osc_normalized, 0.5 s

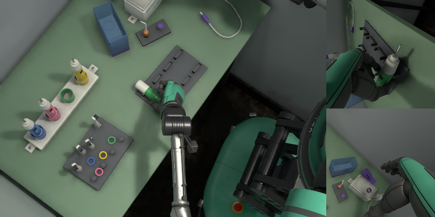R 575 -224 354, 0 0 -100, 100 0 0, 96, tips 15 -12 123, 21 106 124, 4 106 125, -13 107 122, -28 104 102. L 496 10 33, 66 0 -75, 24 95 22, 13, tips 15 -27 125, 15 -67 126, 6 -43 74, -10 -40 66, -21 -39 60. Base. Camera 344 348 1309, 9 -24 -97, -91 -42 2

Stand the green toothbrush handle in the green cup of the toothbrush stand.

[0.000, 0.000, 0.000, 0.000, 0.000, 0.000, -1.00, 0.000, 0.000, 0.000, 0.000, 0.000, 0.000, 0.000, 0.000, 0.000, 0.000, 0.000, 0.000, 0.000, 0.000, 0.000, 0.000, 0.000, 0.000, 0.000, 0.000, 0.000, 1.00, 0.006, -0.082, -0.024, 0.013, 0.066, -0.026, 0.002, -0.003, -0.031, 0.000, -0.003, -0.030, 0.005, -0.004, -0.029, 0.000, 0.000, 0.000]
